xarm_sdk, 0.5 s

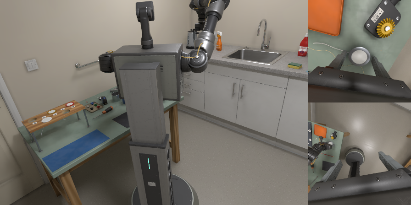R 564 -265 515, 0 0 -100, 0 -100 0, 110. L 583 92 23, 0 0 -100, -52 -86 0, 75. Base. Camera -1027 -333 870, 84 26 -47, 24 -97 -10
right.set_servo_cartesian([563.7, -264.9, 514.7, 180.0, 0.1, 0.0])
right.set_gripper_position(850)
left.set_servo_cartesian([583.3, 92.2, 22.9, 179.9, 0.0, -31.1])
left.set_gripper_position(578)
base.move(0.0, 0.0, 0.0)

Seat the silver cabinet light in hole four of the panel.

left.set_servo_cartesian([583.4, 92.2, 33.6, 179.9, 0.0, -31.1])
left.set_gripper_position(405)
base.move(0.1, 0.0, 0.0)
